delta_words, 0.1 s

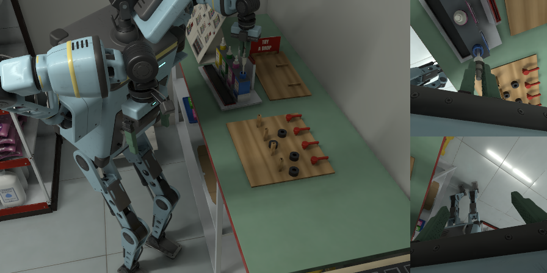R -140 662 747, 0 100 0, -56 0 -83, 110. L 158 851 1462, 0 100 0, 92 0 -38, 13. Base. Camera 1091, 0 67 75, 100 0 0

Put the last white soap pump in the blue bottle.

L left 1 down 38 away 1 tipaway 0 close 13 B500500500
